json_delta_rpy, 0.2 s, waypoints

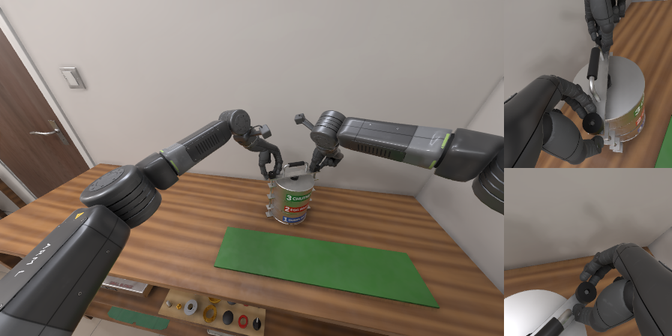R 640 -244 215, 19 15 -97, 62 -79 0, 32, tips 15 24 124, 24 70 125, 6 70 125, -10 40 63, -21 39 58. L 601 -74 214, -20 -15 -97, -65 76 2, 32, tips 15 -23 124, 24 -70 126, 6 -70 125, -10 -39 63, -21 -39 56. Base. Head -1 29. Camera 119 -2 552, 84 -1 -55, -1 -100 0

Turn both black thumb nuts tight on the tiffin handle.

{"right": {"position": {"x": -0.7, "y": -0.9, "z": 0.6}, "rotation": {"roll": 0.1, "pitch": 0.0, "yaw": 17.0}, "thumb": {"thumb_x": 0.5, "thumb_y": 0.0, "thumb_z": 0.0}, "index": {"index_x": 0.0, "index_y": 0.1, "index_z": 0.0}, "middle": {"middle_x": 0.0, "middle_y": -0.3, "middle_z": 0.0}, "ring": {"ring_x": 0.0, "ring_y": 0.0, "ring_z": 2.0}, "little": {"little_x": 0.5, "little_y": -0.2, "little_z": 1.2}}, "left": {"position": {"x": -0.8, "y": 0.4, "z": -0.2}, "rotation": {"roll": 0.1, "pitch": 0.0, "yaw": 17.5}, "grip": 0.34, "thumb": {"thumb_x": -0.3, "thumb_y": -0.3, "thumb_z": 0.0}, "index": {"index_x": 0.1, "index_y": 0.2, "index_z": 0.1}, "middle": {"middle_x": 0.0, "middle_y": -0.1, "middle_z": 0.0}, "ring": {"ring_x": -0.1, "ring_y": 0.0, "ring_z": 1.9}, "little": {"little_x": 0.7, "little_y": 1.6, "little_z": 1.9}}}
